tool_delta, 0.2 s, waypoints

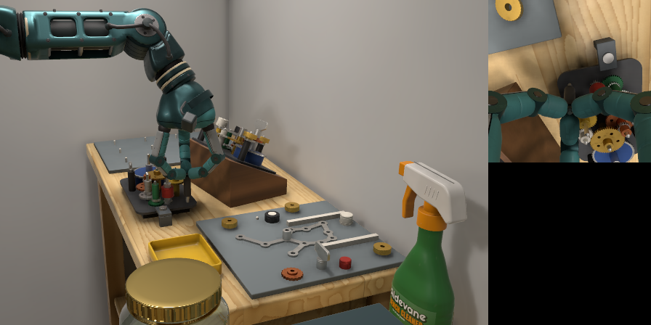R -93 318 849, 0 100 0, -94 0 35, 7, tips 0 -12 136, 10 6 136, -10 6 136. Base. Camera 379, 0 32 95, 100 -1 0

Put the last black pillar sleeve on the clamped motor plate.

R500500505500500500493t500506496i492494494m508495494 B500500500
